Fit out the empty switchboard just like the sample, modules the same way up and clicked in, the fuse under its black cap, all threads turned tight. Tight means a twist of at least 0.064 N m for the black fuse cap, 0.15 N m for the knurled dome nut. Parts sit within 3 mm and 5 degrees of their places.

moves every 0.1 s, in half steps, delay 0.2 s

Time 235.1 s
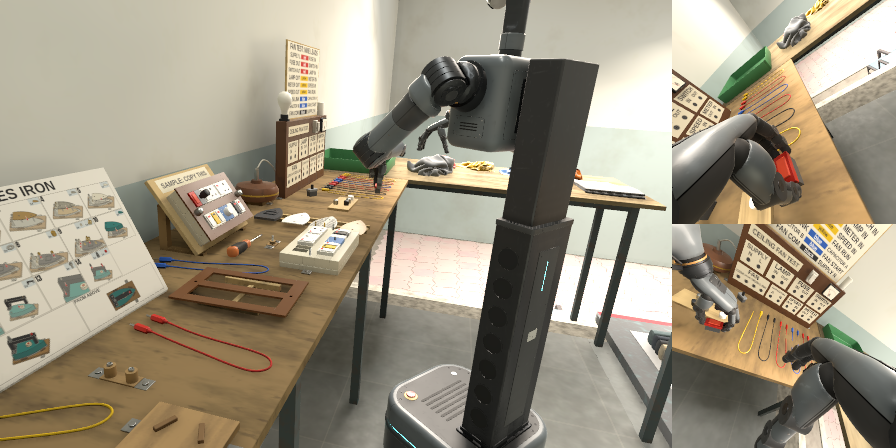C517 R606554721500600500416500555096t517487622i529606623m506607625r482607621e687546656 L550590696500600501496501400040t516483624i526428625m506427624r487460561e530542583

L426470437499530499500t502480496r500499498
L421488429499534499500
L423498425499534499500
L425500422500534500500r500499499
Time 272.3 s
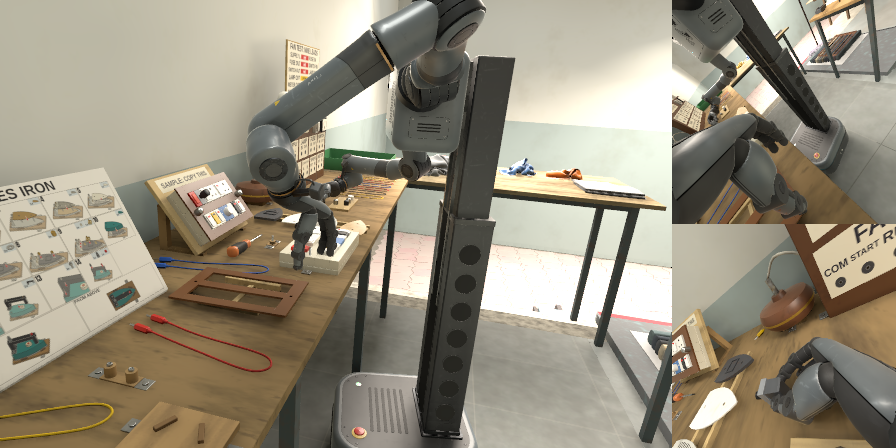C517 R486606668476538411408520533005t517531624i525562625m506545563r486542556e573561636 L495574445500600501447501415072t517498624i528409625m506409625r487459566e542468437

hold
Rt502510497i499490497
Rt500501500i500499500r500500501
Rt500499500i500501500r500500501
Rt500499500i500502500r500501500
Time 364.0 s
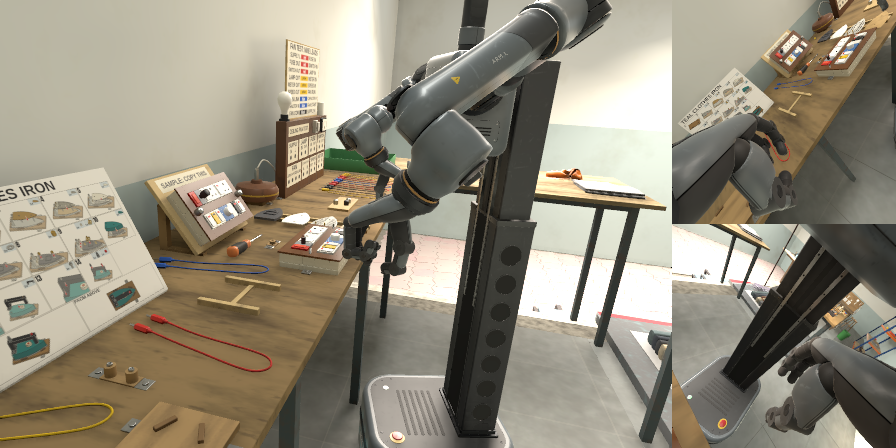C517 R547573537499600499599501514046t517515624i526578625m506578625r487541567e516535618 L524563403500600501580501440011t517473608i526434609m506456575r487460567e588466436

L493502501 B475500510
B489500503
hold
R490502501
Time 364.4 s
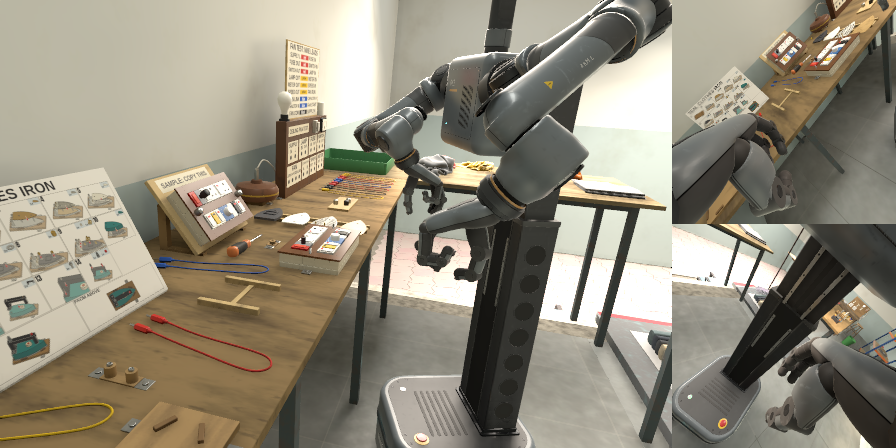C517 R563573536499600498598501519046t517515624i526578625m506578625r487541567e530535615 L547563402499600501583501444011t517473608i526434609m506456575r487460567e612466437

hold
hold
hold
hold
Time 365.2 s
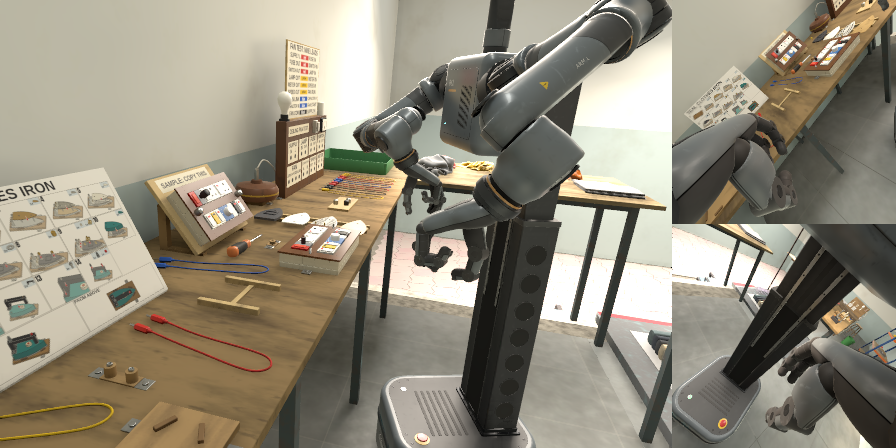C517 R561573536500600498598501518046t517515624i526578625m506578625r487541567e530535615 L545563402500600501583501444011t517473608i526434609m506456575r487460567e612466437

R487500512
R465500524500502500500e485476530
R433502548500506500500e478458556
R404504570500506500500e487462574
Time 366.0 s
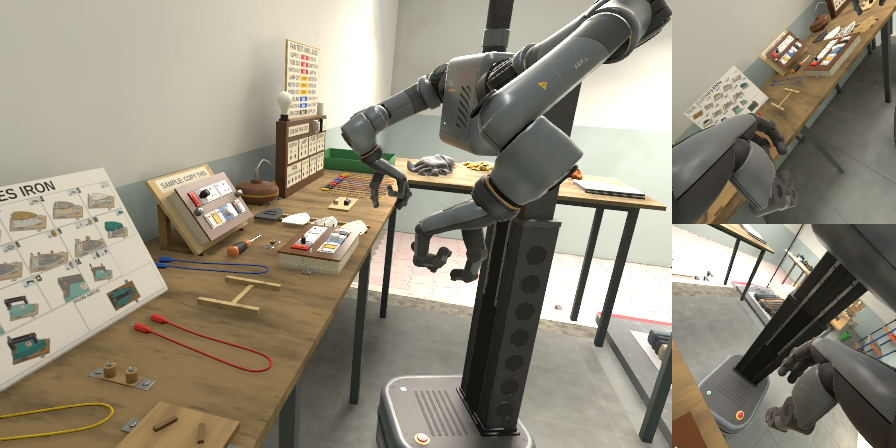C517 R538574553499600498599501513046t517515624i526578625m506578625r487541567e528527631 L545564402500600501583501444011t517473608i526434609m506456575r487460567e612466437

R410504594501508501500e512462557
R418504594500508500500e518474552
R428504596500508500500
R436504596501508501500
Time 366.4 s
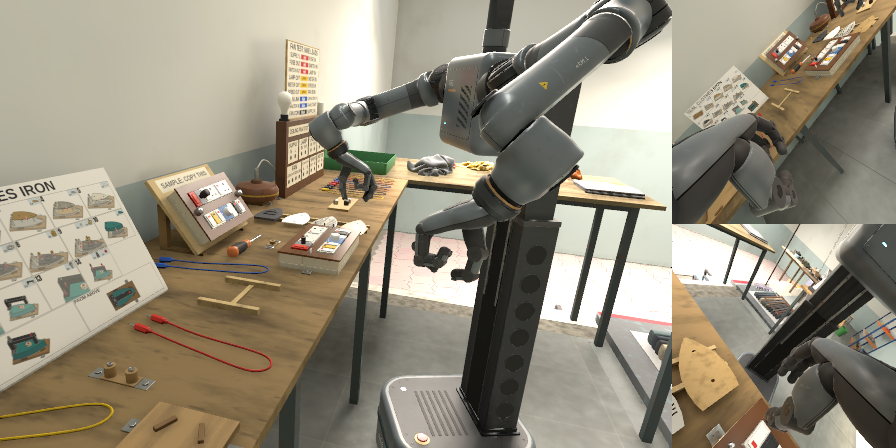C517 R517575574499600498600501507046t517515624i526578625m506578625r487541567e529517647 L545564402500600501583501444011t517473608i526434609m506456575r487460567e612466437

R445504597503508500500
R451504597503510500500
R461504596501510501500
R469504599501508501500
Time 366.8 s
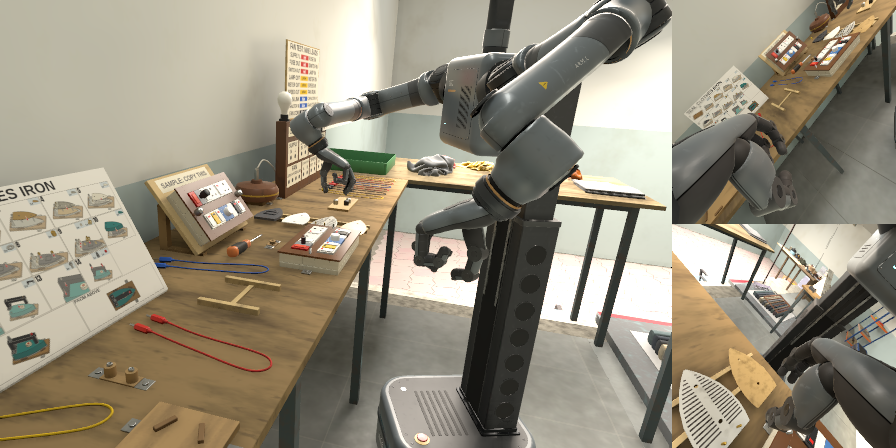C517 R503576596499600499600501500046t517515624i526578625m506578625r487541567e534513657 L545563402500600501583501444011t517473608i526434609m506456575r487460567e612466437

R477506600500508500500e527476535
R485504598500508500500
R493504599501508501500
R501504599501508501500
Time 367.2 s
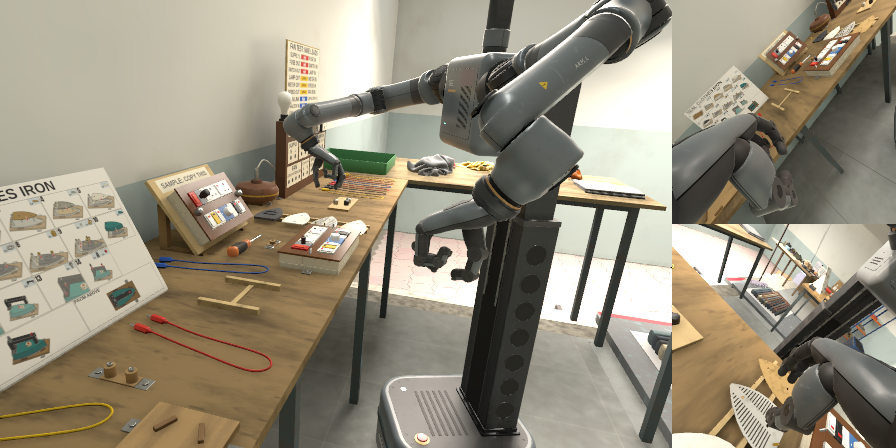C517 R496577618499600498600501493046t517515624i526578625m506578625r487541567e540508665 L545563402500600501583501444011t517473608i526434609m506456575r487460567e612466437

R510504600500508500500
R518504600500508500500
R525504602501508499500
R533504600503508500500
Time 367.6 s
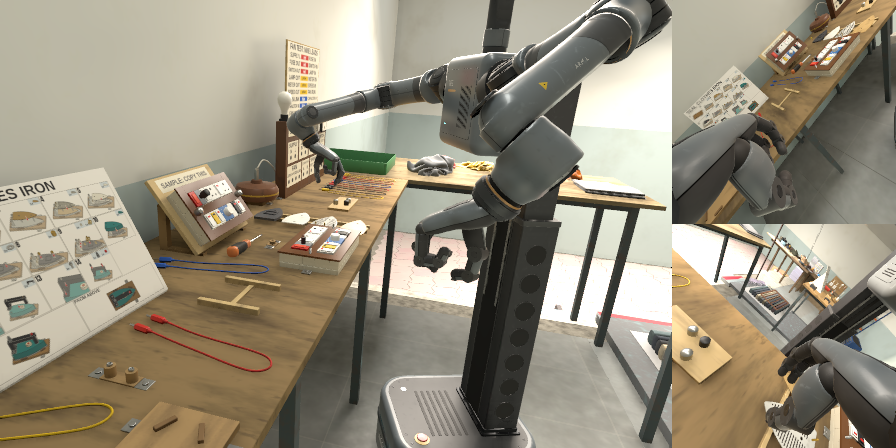C517 R497578640498600499599502487046t517515624i526578625m506578625r487541567e548504673 L545564402500600501583501444011t517473608i526434609m506456575r487460567e612466437

R541504601501508501500e548460529
R550504601500508500500e544458525
R558508602500508500500
R562516597500508500500
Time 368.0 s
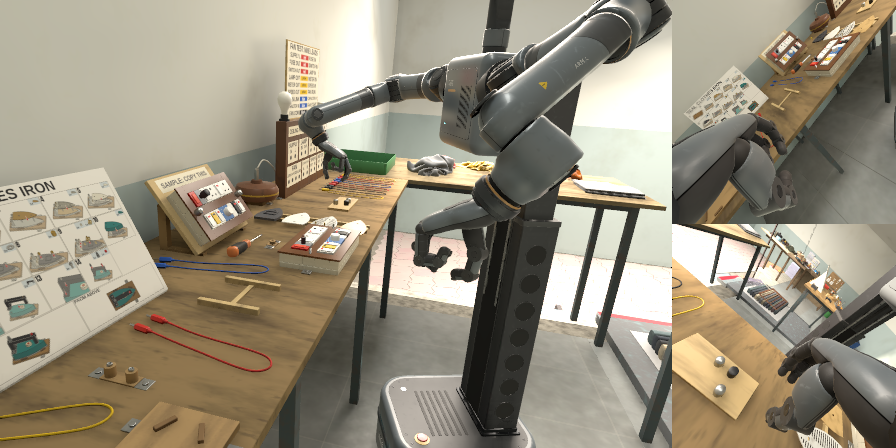C517 R505579663498600499598502481046t517515624i526578625m506578625r487541567e558497680 L545563402500600501583501444011t517473608i526434609m506456575r487460567e612466437

R556530582500508500500
R544544560501506499500
R527552535
R511552515
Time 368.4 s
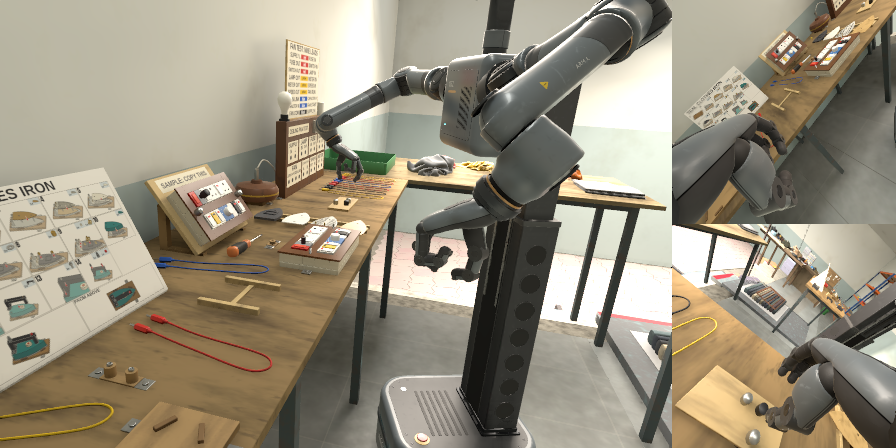C517 R517584683498600499597502476046t517515624i526578625m506578625r487541567e567490683 L545563402500600501583501444011t517473608i526434609m506456575r487460567e612466437

R503538503
R501522499
hold
R500502500
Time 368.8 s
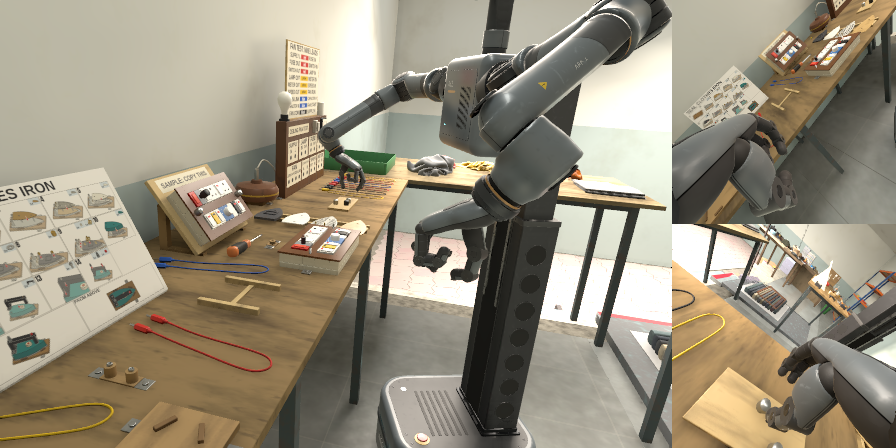C517 R519594686499600500597501475046t517515624i526578625m506578625r487541567e567495683 L545563402500600501583501444011t517473608i526434609m506456575r487460567e612466437

hold
hold
R497506500t500503500i500497500m500497500
R494512500t500505500i500495500m500494500
R494522500
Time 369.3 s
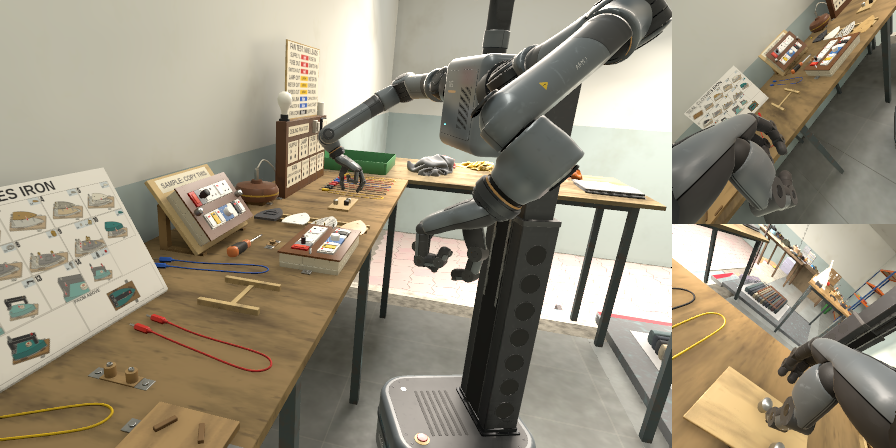C517 R519594686499600500597501475046t517515624i526578625m506578625r487541567e566496683 L545563402500600501583501444011t517473608i526434609m506456575r487460567e612466437

R497532500t500505500i500495500m500494500
R500538500t500504500i500495500m500494500
R500538500499502501500t500504500i500495500m500494500
R500528500t500504500i499495500m500494500
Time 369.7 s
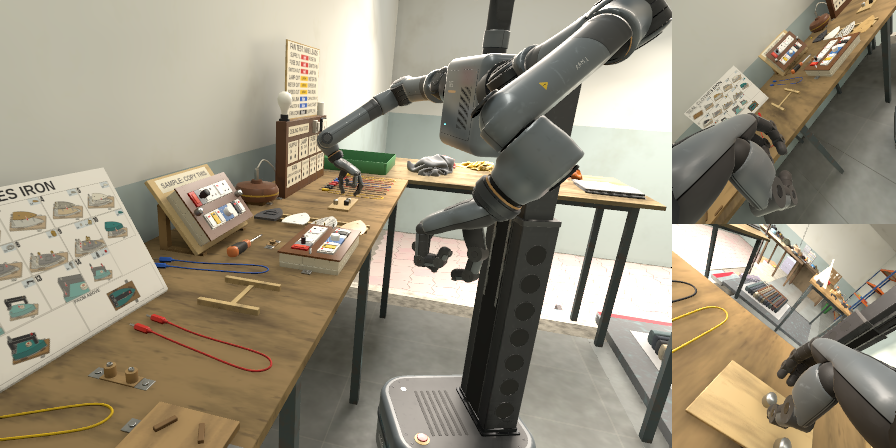C517 R518599686499600500597501475036t517520624i526573625m506572625r487541567e565500682 L545563402500600501583501444011t517473608i526434609m506456575r487460567e612466437

R500516500501500501500t500504500i499495500m500494500
Rt500504500i499495500m500494500
Rt500505500i499494500m500494500
Rt500505500i499494500m500494500
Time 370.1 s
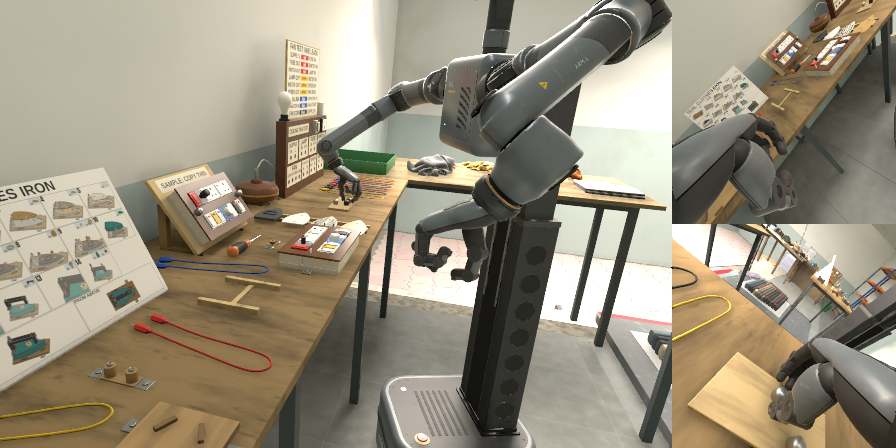C517 R518605686498600500597502474024t517524624i525567625m506565625r487541567e563504681 L545563402500600501583501444011t517473608i526434609m506456575r487460567e612466437

Rt500505500i499494500m500494500
Rt499500500i499494500m500499500
Ri499494500m500499499
Rt500503499i500498499m500497498
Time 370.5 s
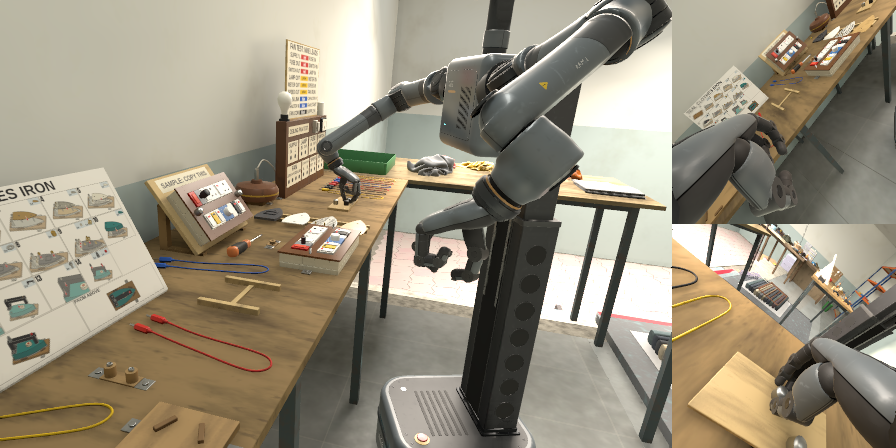C517 R518605686498600500597502474014t517529624i525560625m506559626r487541567e564504681 L545563402500600501583501444011t517473608i526434609m506456575r487460567e612466437

Rt501511498i500498499m500494498r500500499
Rt502516496i500496498m500492497r500500497
R500498500
R500484500i500494498r500500497
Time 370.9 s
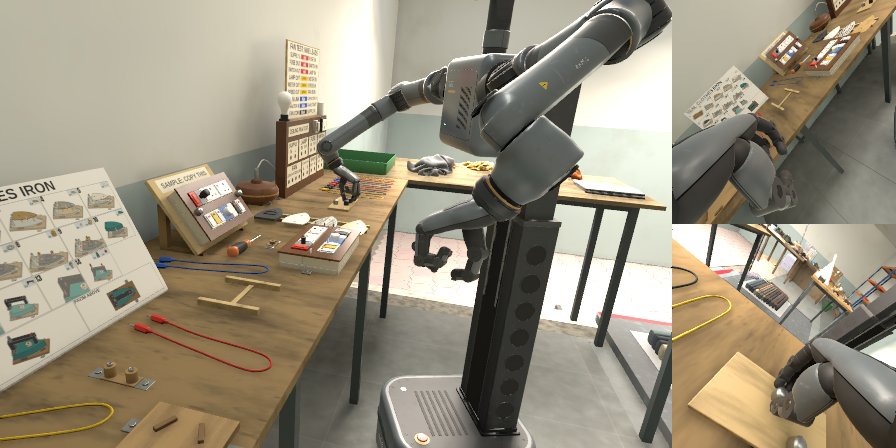C517 R518605686498600500597502474012t517528624i524557625m506558625r487541567e564504681 L545563402500600501583501444011t517473608i526434609m506456575r487460567e612466437

R500466500r500500497
R499440499t501512497r500500497
R496420496500498500500
R483414478499494499500t501513497m500492497r500500497
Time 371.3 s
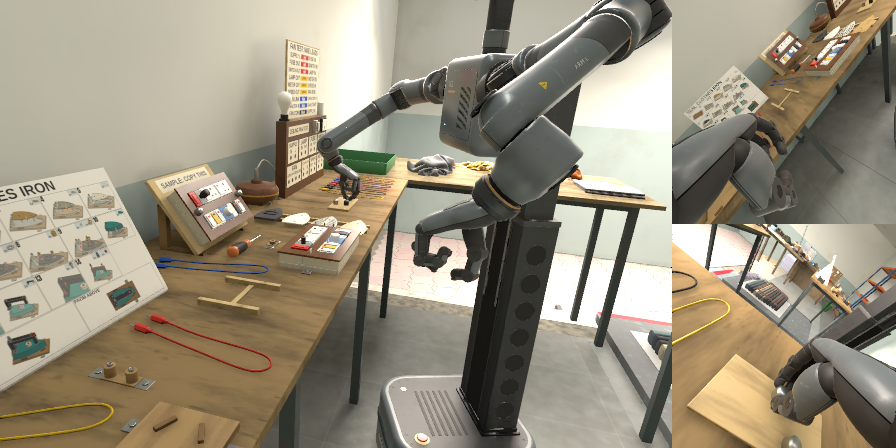C517 R518602686498600500597502474010t517530624i524557625m506557625r487541563e564501682 L545563402500600501583501444011t517473608i526434609m506456575r487460567e612466437

R466422458499488499500t502515496i499493497
R446444430500480500500t502516495i499492497m500491496r500501497
R435468408500472500500t502517495
R434486395500470497500r500501498
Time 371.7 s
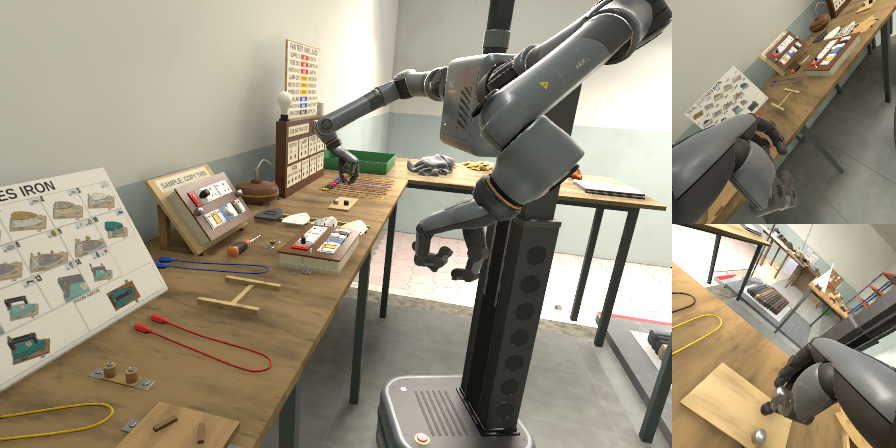C517 R515584681498600500598502479010t517530624i524557625m506557625r487541559e566492683 L545563402500600501583501444011t517473608i526434609m506456575r487460567e612466437

R441496391501470499500t502514496i499493497r500501498
R449500389500470500500t501512497i499494498m500492497
R459500388499470501500e440530458
R468500385499470501500e435510453
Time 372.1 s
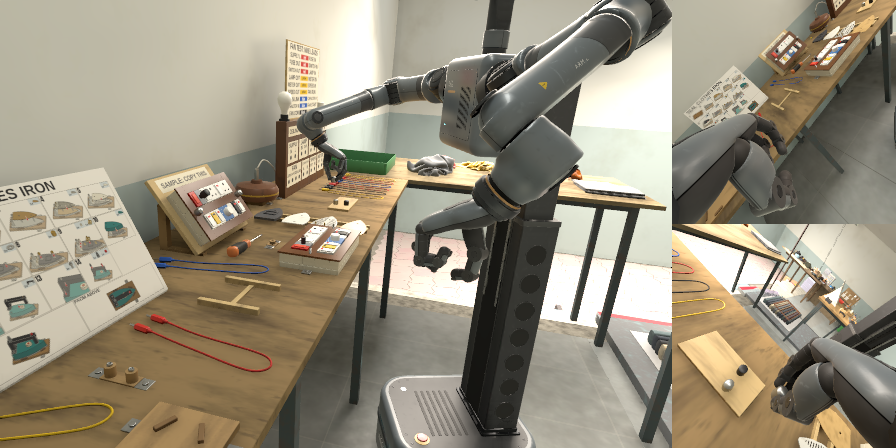C517 R501579659498600500600502501010t517531624i524557625m506557625r487542557e555501678 L545563402500600501583501444011t517473608i526434609m506456575r487460567e612466437

R477500383500470500500t501513496e436498451
R484500382500468500500e433488445
R492500382500468500500e442494442
R504500380499470501500e445492440
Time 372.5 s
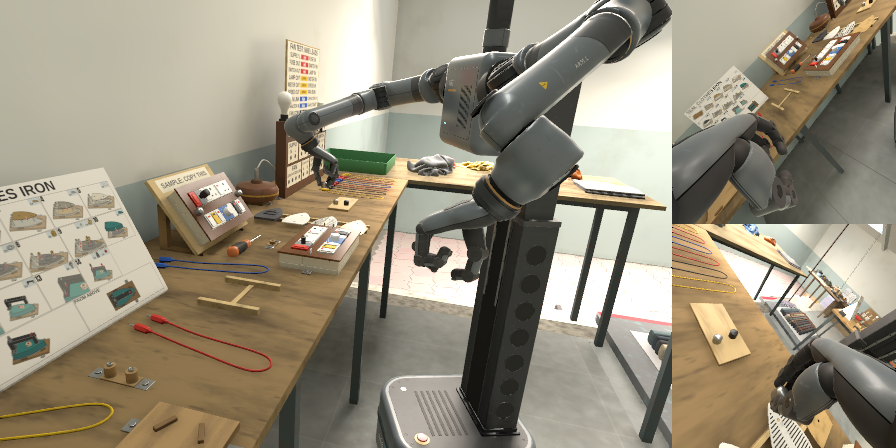C517 R494579633498600499597502524010t517530624i524557625m506557626r486542556e541504668 L545564402500600501583501444011t517473608i526434609m506456575r487460567e612466437

R512500377499470501500e445490431
R521498375500470500500t501514496i499493497m500492496e451490429
R528500374500470500500t501515495i499492497e452492419
R533512380500472500500e458498413
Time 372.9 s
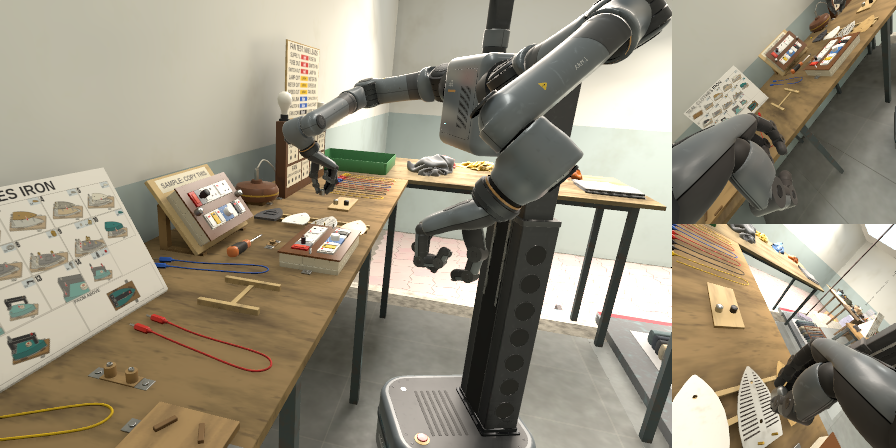C517 R494580606498600499588502547010t517530624i524557625m506557626r486542556e528502654 L545563402500600501583501444011t517473608i526434609m506456575r487460567e612466437

R536522391497474500500t502515496e470512417
R532536419497482500500t502516496m500491496
R522546450500488500500t502517495
R511538476
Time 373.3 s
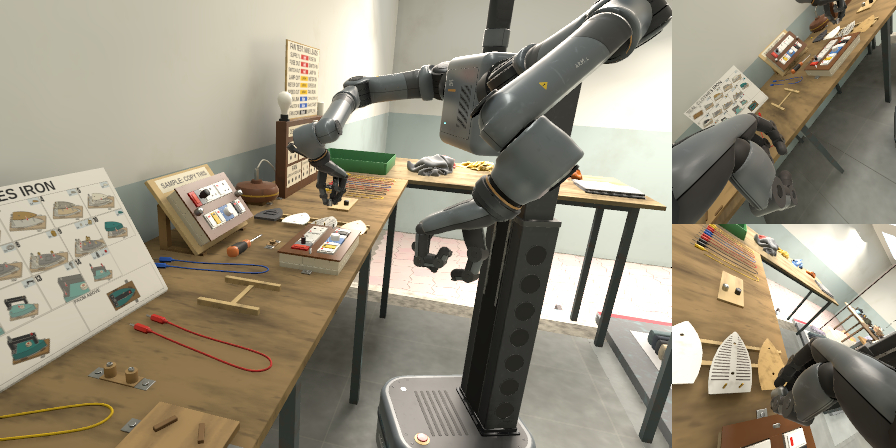C517 R501582579499600499576502565010t517530623i524557624m506557626r486542556e519502635 L545564401500600501583501444011t517473608i526434609m506456575r487460567e612466437

R503524494
hold
hold
R500500500499500501500
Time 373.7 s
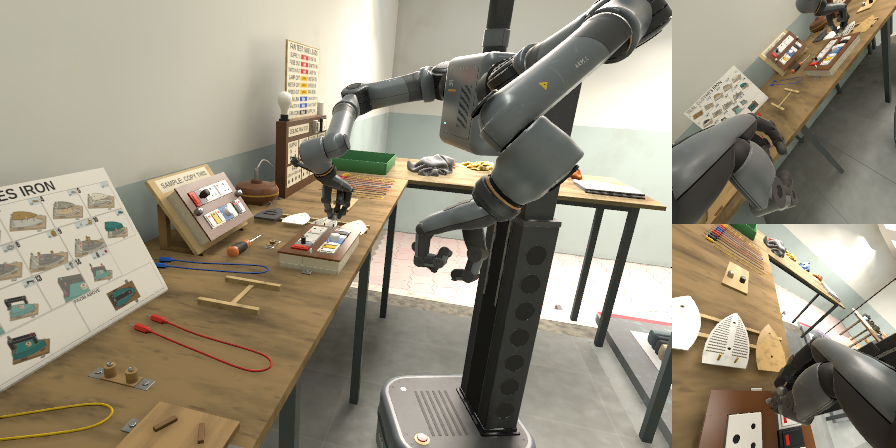C517 R504590572499600499572501569010t517531624i524557625m506557626r486542556e519508627 L545564402500600501583501444011t517473608i526434609m506456575r487460567e612466437

hold
R499500501499500499500
R499502501497500494500
R497504500496500493500
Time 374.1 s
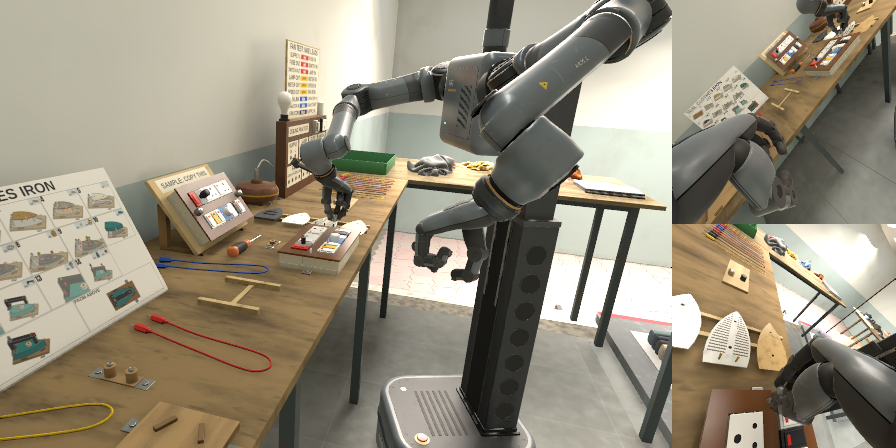C517 R504591572499600498572502569010t517531624i524557625m506557626r486542556e519508628 L545564402500600501583501444011t517473608i526434609m506456575r487460567e612466437

R499504499497498494500
hold
R500502500499500499500
hold
